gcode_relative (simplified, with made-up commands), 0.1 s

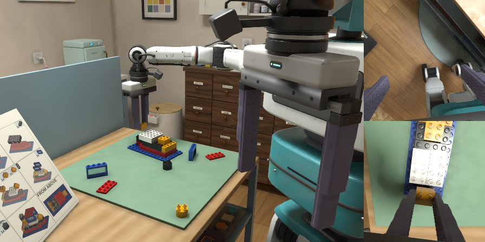R 257 -683 942, 0 0 -100, 89 45 0, 30. L 339 155 1145, 0 0 -100, 0 -100 0, 128. Base. Camera 599 431 1354, -39 -86 -33, -91 42 0

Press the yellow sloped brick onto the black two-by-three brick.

T1 G91 G1 X0.1 Y0.4 Z0.1 A0.0 B0.0 C0.0 S0.0
